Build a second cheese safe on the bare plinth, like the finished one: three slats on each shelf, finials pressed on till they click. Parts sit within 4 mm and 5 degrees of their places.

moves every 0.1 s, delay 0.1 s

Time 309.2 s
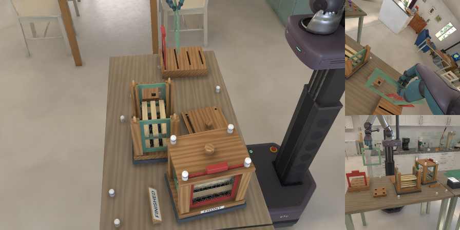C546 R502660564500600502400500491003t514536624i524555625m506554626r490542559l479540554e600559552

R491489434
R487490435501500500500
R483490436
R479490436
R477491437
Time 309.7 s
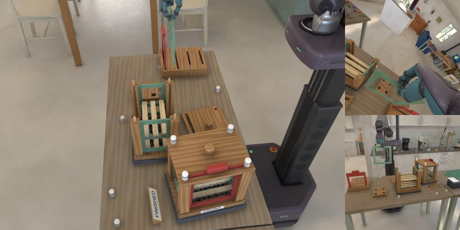C546 R495656535500600503400500491003t514536624i524555625m506554626r490542559l479540554e596555533

R474491439501500500500
R472491440
R470491440
R468491441501500501500
R467491442
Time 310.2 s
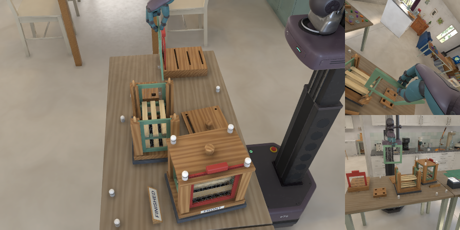C546 R481653509500600504400500491003t514536624i524555625m506554626r490542559l479540554e587560516

R467492443
R467495444
R468498446
R470503452501500501500
R475508459
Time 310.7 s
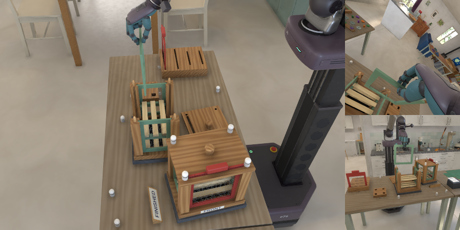C546 R466651484500600505400500491003t514536624i524555625m506554626r490542559l479540554e577571501

R481513469
R487515479
R493514489
R497512495
R500508499
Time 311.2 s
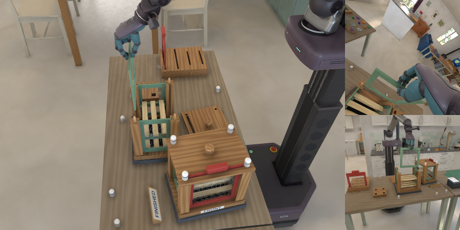C546 R460658475499600505400500491003t514536624i524555625m506554626r490542559l479540554e571581496

R501505501t501507498
hold
hold
hold
hold
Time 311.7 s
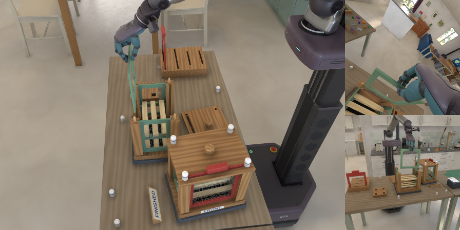C546 R460659474499600505400500491003t515536624i524555625m506554626r490542559l479540554e571581495

hold
R501499502
R501499504
hold
R502499503
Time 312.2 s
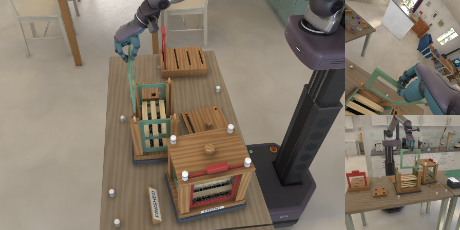C546 R460659475499600505400500491003t515536624i524555625m506554626r490542559l479540554e571581496

hold
hold
hold
R500501502500499499500
R500503502
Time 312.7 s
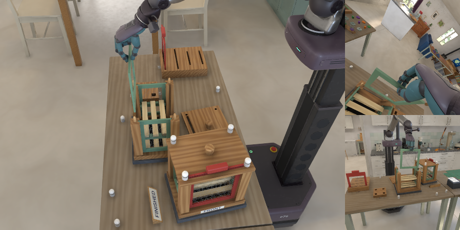C546 R460659475499600505400500491003t515536624i524555625m506554626r490542559l479540554e571581496

R499507502500498500500
R499509501
R499511501500498500500
R500512501
R500511501500499500500
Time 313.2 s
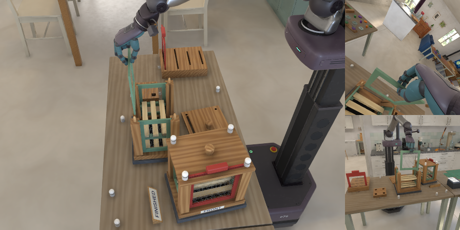C546 R459664475500600506401500488003t515536624i524555625m506554626r490542559l479540554e569584496

R501509501
hold
R502502501
hold
hold
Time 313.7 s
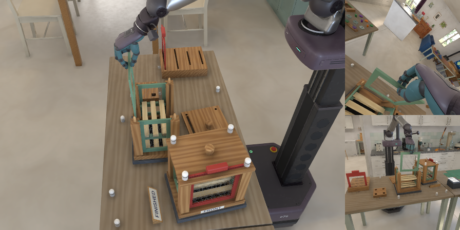C546 R459667475499600506401500488003t515536624i524555625m506554626r490542559l479540554e568585496

hold
R500499502
hold
R500500502
R500501502
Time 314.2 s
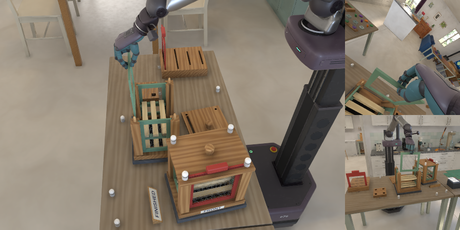C546 R458667475499600506401500488003t515536624i524555625m506554626r490542559l479540554e568585496

R500502502
R501503502
R501504502
R501504501
hold
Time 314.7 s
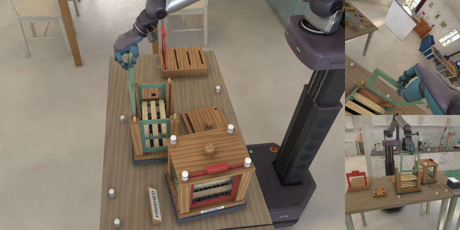C546 R458669475500600506401500488003t515536624i524555625m506554626r490542559l479540554e567586496

R501500501
hold
hold
R502499501
R503499500
R503499499
